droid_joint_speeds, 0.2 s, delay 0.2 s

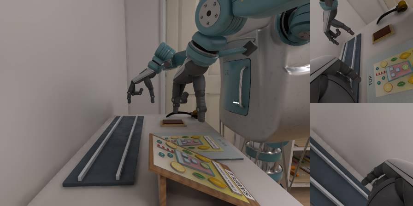R joints 86 30 -84 117 42 -91 84, 498 -76 124, 0 0 -100, 100 -1 0, 57, tips 15 -3 125, 15 96 125, 7 43 74. L joints 117 79 -116 136 92 -45 -10, 367 217 139, 0 0 -100, -44 90 0, 57, tips 17 2 125, 15 -96 126, 7 -44 74. Torso joints 266. Base. Camera 461 623 234, -3 -98 -17, -100 3 -1

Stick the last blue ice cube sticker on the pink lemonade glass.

[0.00, 0.00, 0.00, 0.00, 0.00, 0.00, 0.00, 0.41, 0.000, 0.000, 0.000, 0.000, 0.000, 0.000, 0.000, 0.000, 0.000, 0.00, 0.00, 0.00, 0.00, 0.00, 0.00, 0.00, 0.40, 0.000, 0.000, 0.000, 0.000, 0.000, 0.000, 0.000, 0.000, 0.000, 0.000, 0.000, 0.000, 0.00]
